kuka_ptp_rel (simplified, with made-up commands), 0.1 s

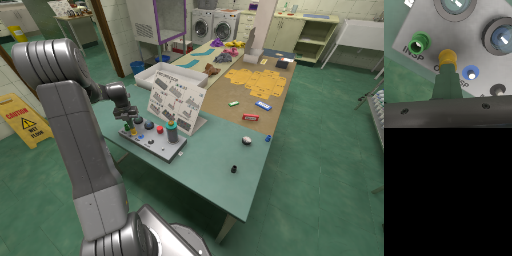R joints 30 48 73 0 58 14, 523 -340 98, 0 0 -100, -69 -72 0, 0. Torso joints 472. Base. Head -52 45. Camera -118 -66 696, 43 -56 -71, -79 -62 0

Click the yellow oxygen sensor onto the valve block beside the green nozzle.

PTP_REL {A1 0.00, A2 0.36, A3 0.10, A4 0.00, A5 -0.46, A6 0.00}
GRIP(0.3)
